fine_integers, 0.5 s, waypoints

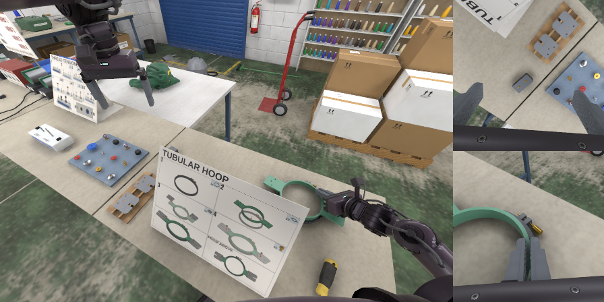R 432 -408 32, 78 15 -61, 16 -99 -3, 4. L 581 201 374, 0 0 -100, 0 100 0, 110. Base. Head -7 47. Camera 133 -11 626, 68 -8 -73, -12 -99 0
43218,-40796,3157,-27228,-1971,-13403,425,58055,20097,37358,-1,-31408,-20,11000,0,0,0,-1233,8120

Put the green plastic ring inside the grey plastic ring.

43393,-40826,2807,-27097,-2296,-13363,18,58077,20052,37319,-6,-31393,-34,11000,2,3,1,-1229,8118
